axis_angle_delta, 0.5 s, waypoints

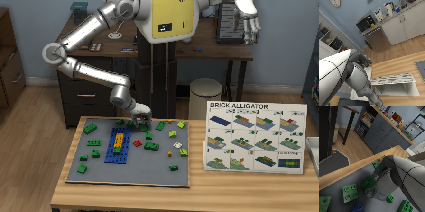R 352 -247 31, 0 0 -100, 0 100 0, 15, tips 15 29 134, 16 72 135, 6 47 79, -11 44 71. L 578 96 552, 0 0 -100, -100 0 0, 104, tips 9 10 133, 25 -112 135, 6 -113 135, -11 -113 131. Base. Camera 1781 -711 1222, -76 29 -58, 36 93 1

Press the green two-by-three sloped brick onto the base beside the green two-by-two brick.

right position: 0.0 -0.1 1.5; gripper: 0.0; thumb: 0.2 2.7 -0.9; index: 0.4 -2.8 -1.0; middle: 0.0 0.0 -0.7; ring: 0.0 0.0 -0.6
left position: 0.0 0.0 0.0; rotation: -0.08 1.00 0.01 0.1
base: 0.0 0.0 0.0
